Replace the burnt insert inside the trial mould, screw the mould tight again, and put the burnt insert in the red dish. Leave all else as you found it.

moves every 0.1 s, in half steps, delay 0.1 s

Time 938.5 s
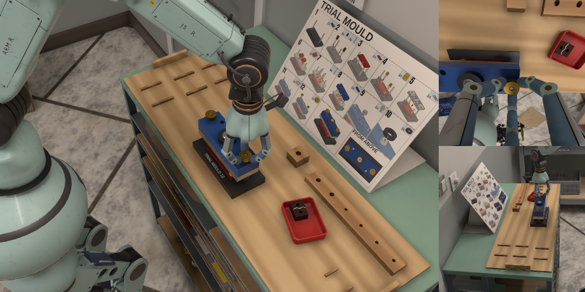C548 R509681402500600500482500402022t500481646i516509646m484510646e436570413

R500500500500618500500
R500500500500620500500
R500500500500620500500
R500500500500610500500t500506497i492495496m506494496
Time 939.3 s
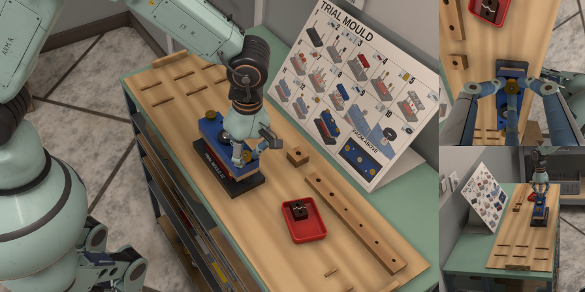C548 R509681402500600500401500485025t500480647i517511647m482511646e436570413

R500500500500386500500m497502500
R500500500500380500500t500498500i503501500m498501500
R500500500500380500500t500498500m499500500
R500500500500382500500t500499500
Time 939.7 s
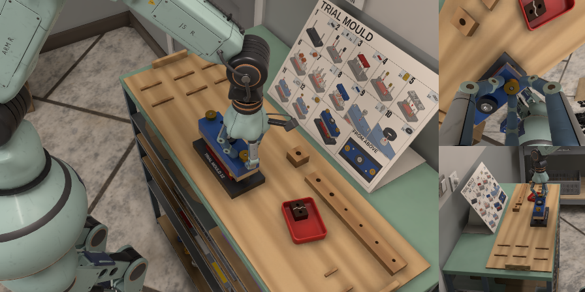C548 R509681402500600500446500416032t500476647i521512647m479513646e436570413

R500500500500382500500
R500500500500382500500
R500500500500384500500
R500500500500382500500
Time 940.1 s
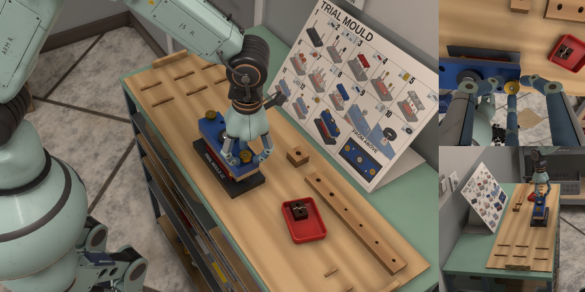C548 R509681402500600500521500402034t500475647i522512647m479512646e436570413

R500500500500382500500
R500500500500382500500
R500500500498382500500
R500500500498384500500
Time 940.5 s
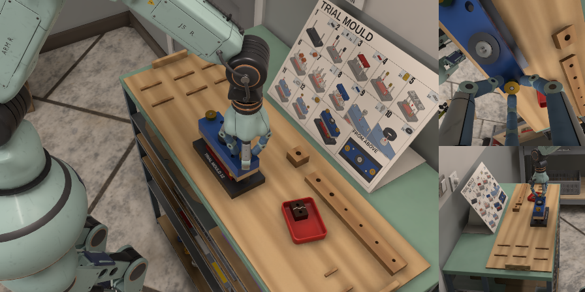C548 R509681402500600500594500465034t500475647i522512647m479512646e436570413

R500500500500382502500
R500500500500380502500
R500500500500380500500
R500500500500384500500
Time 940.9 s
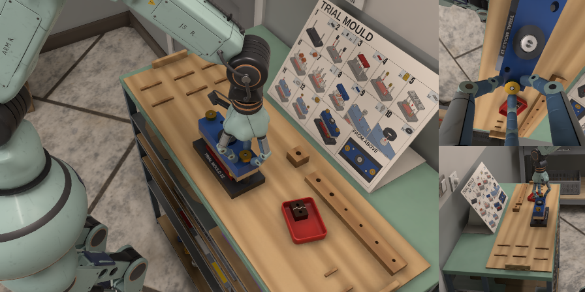C548 R509681402500600500586500551034t500475647i522512647m479512646e436570413

R500500500500382500500
R500500500500382500500
R500500500498384500500
R500500500498384500500
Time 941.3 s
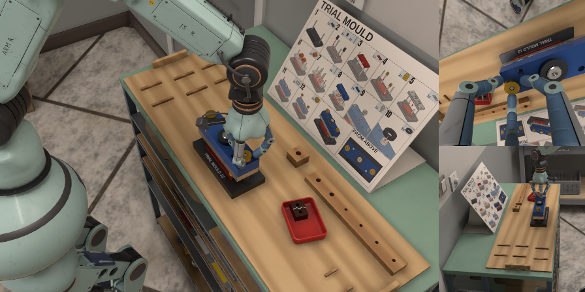C548 R509681402500600500515500599034t500475647i522512647m479512646e436570413

R500500500500380500500
R500500500500380500500
R500500500500380500500
R500500500500392500500t500505500i495498500m503498500
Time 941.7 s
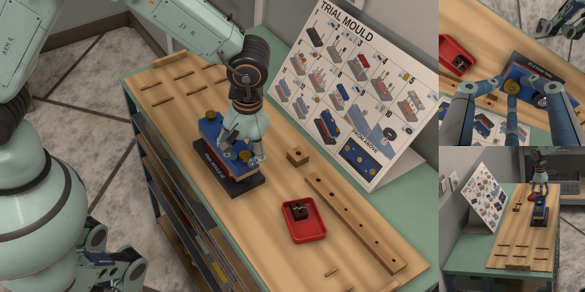C548 R509681402500600500432500574034t500475647i522512647m479512646e436570413

R500500500500430500500
R500500500500472500500t500505500i495497500m503498500
Rt500505500i495497500m503498500
Rt500500499i500499500m503498501
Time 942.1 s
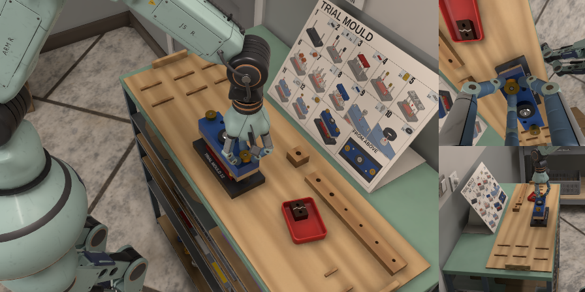C548 R509681402500600500408500538025t500480647i517511647m482511646e436570413

Rt500500499m501499500
Rt500505498i494496497m503498498
R500500500500508500500t500509497i490494495m507496496
R500500500500550500500t500507498i491495496m506497497
R500500500500594500500t500507498i491495496m507496497
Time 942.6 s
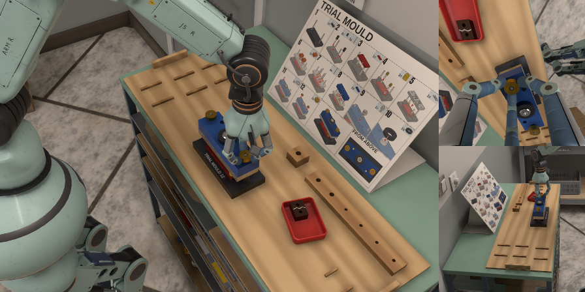C548 R509681402500600500411500545023t500481646i517509647m483510646e436570413

R500500500500614500500i490495496m507495497
R500500500500618500500t500508497i489495495m508494496
R500500500500620500500t500509496i488494494m509493495
R500500500500620500500i487494494
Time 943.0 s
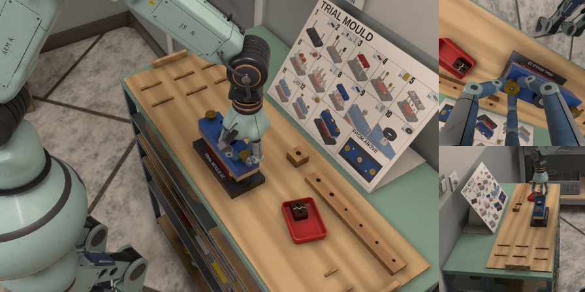C548 R508681402500600500475500597022t500482647i517509647m483510646e436570413

R500500500500620500500
R502500500500620500500
R502500500500618500500
R502500500500620498500
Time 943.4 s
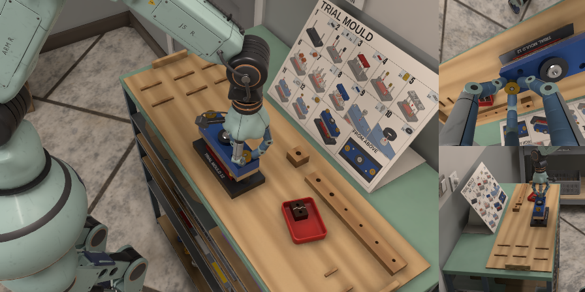C548 R508681402500600500560501580022t500482646i516509647m484510646e436570413

R500500498500618498500
R500500498502620500500
R500500498502620500500
R500500498500618500500
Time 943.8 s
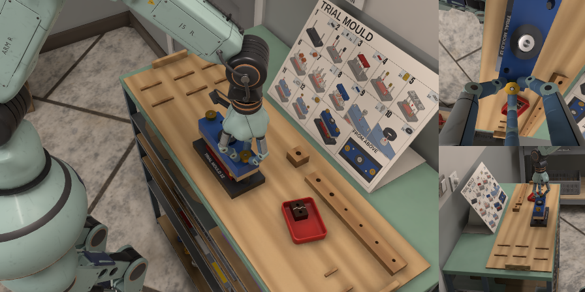C548 R508681403500600500600500503022t500482646i516509647m484510646e436570413

R500500498500618500500
R500500498500620500500
R500500498500620500500
R500500498500620500500
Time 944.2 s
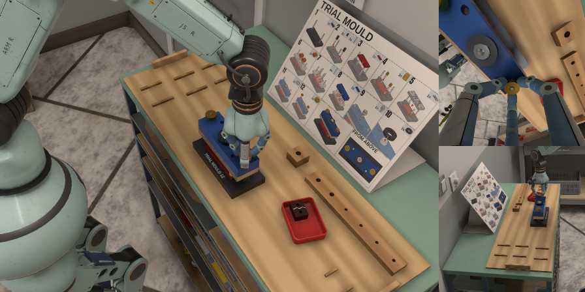C548 R509681403500600500565500424022t500482647i517509647m484510646e436570413

R498500498500620500500
R498500498500618500500i487495494m509493495
R498500498500618500500
R498500500500618500500
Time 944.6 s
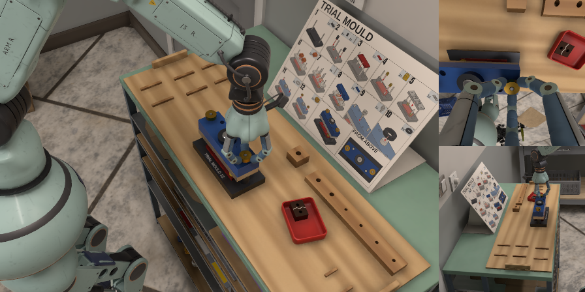C548 R509681403500600500493500400022t500482647i516509647m484510646e437570413

R498500500500618500500
R498500500500618500500
R498500500500620500500
R498500500500610500500t500507497i490497496m507494496
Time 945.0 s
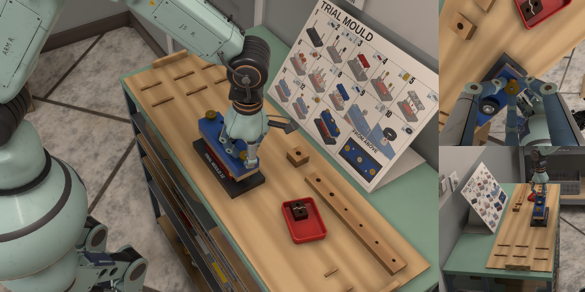C548 R509681402500600500412500452022t500482647i516509647m483510646e436570413

R498500500500570500500t500502499i497499499m503498499
R498500502500514500500t500499500i501500500m499501500
R500500502500452500500t500497500i503501500m497502500
R500500500500406500500t500495500i504503500m496503500
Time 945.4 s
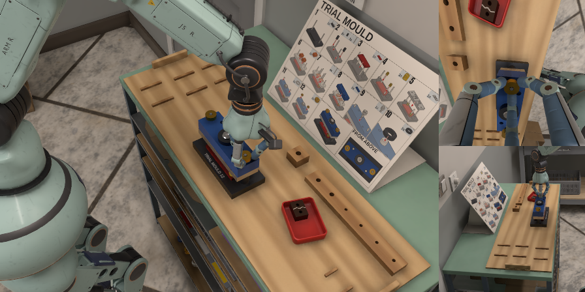C548 R508681402500600500401500485025t500480647i518510647m482510646e436570413

R500500500500384500500
R500500500500382500500i503502500m499501500
R500500500498384500500m499500500
R500500500498384500500
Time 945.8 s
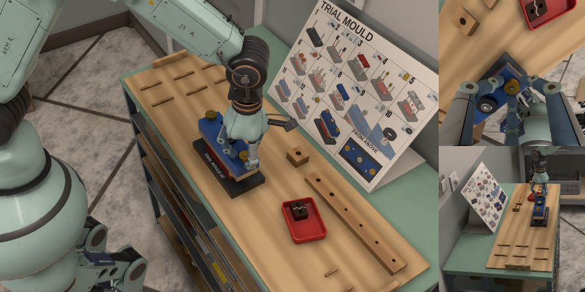C548 R508681402500600500446500416033t500475647i521513647m479513646e436570413

R500500500500382500500
R500500498500382500500
R500500498500382500500
R500500500500382502500
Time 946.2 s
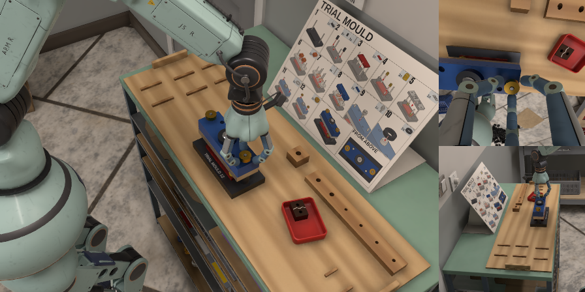C548 R509681402500600500532500405034t500475647i522513647m479512646e436570413

R500500500500384502500
R500500500500382500500
R500500500500382500500
R500500500500382500500
